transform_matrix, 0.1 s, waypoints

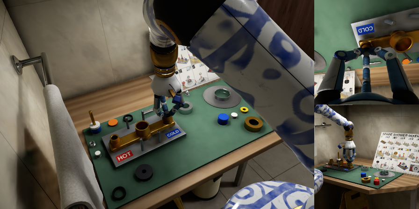R 557 33 82, 0 0 -100, 66 75 0, 13, tips 0 -15 146, 12 7 146, -13 7 146. Camera 76 300 566, 69 -34 -64, -48 -87 -6
matrix: -0.752 0.659 0.004 0.557 0.659 0.752 0.001 0.033 -0.002 0.003 -1.000 0.082; gripper: 0.013; thumb: 0.000 -0.015 0.146; index: 0.012 0.007 0.146; middle: -0.013 0.007 0.146

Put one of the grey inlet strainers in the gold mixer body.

matrix: -0.744 0.669 0.004 0.557 0.669 0.744 0.001 0.033 -0.002 0.003 -1.000 0.082; gripper: 0.000; thumb: 0.000 -0.014 0.146; index: 0.012 0.007 0.145; middle: -0.012 0.006 0.145
